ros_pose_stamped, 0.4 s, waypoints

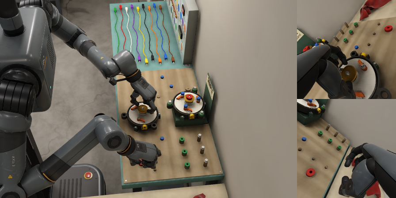R 429 -279 116, 0 0 -100, 100 1 0, 12, tips 18 26 108, 26 66 109, 6 43 75, -13 40 66. L 451 13 63, -5 -5 -100, -83 56 1, 26, tips 17 -17 108, 27 -75 109, 6 -43 72, -13 -40 64. Base. Camera 367 -922 1148, 7 67 -74, 99 -10 1
right_pose: {position: {x: 0.4289, y: -0.2790, z: 0.1162}, orientation: {x: 0.703, y: 0.711, z: -0.001, w: 0.000}}
right_gripper: {position: 0.0121}
right_thumb: {thumb_x: 0.0175, thumb_y: 0.0260, thumb_z: 0.1079}
right_index: {index_x: 0.0257, index_y: 0.0658, index_z: 0.1094}
right_middle: {middle_x: 0.0056, middle_y: 0.0434, middle_z: 0.0745}
right_ring: {ring_x: -0.0131, ring_y: 0.0401, ring_z: 0.0664}
left_pose: {position: {x: 0.4511, y: 0.0135, z: 0.0633}, orientation: {x: 0.467, y: -0.883, z: 0.012, w: 0.035}}
left_gripper: {position: 0.0256}
left_thumb: {thumb_x: 0.0172, thumb_y: -0.0173, thumb_z: 0.1076}
left_index: {index_x: 0.0266, index_y: -0.0753, index_z: 0.1095}
left_middle: {middle_x: 0.0056, middle_y: -0.0434, middle_z: 0.0719}
left_ring: {ring_x: -0.0132, ring_y: -0.0405, ring_z: 0.0643}
base: {forward: 0.0000, left: 0.0000, turn_left: 0.000}

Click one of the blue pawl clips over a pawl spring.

right_thumb: {thumb_x: 0.0176, thumb_y: 0.0261, thumb_z: 0.1079}
right_index: {index_x: 0.0258, index_y: 0.0657, index_z: 0.1094}
right_middle: {middle_x: 0.0056, middle_y: 0.0436, middle_z: 0.0742}
right_ring: {ring_x: -0.0134, ring_y: 0.0409, ring_z: 0.0657}
left_pose: {position: {x: 0.4646, y: 0.0287, z: 0.0832}, orientation: {x: 0.467, y: -0.883, z: 0.012, w: 0.035}}
left_gripper: {position: 0.0132}
left_thumb: {thumb_x: 0.0172, thumb_y: -0.0277, thumb_z: 0.1074}
left_index: {index_x: 0.0256, index_y: -0.0703, index_z: 0.1085}
left_middle: {middle_x: 0.0056, middle_y: -0.0434, middle_z: 0.0749}
left_ring: {ring_x: -0.0132, ring_y: -0.0405, ring_z: 0.0663}
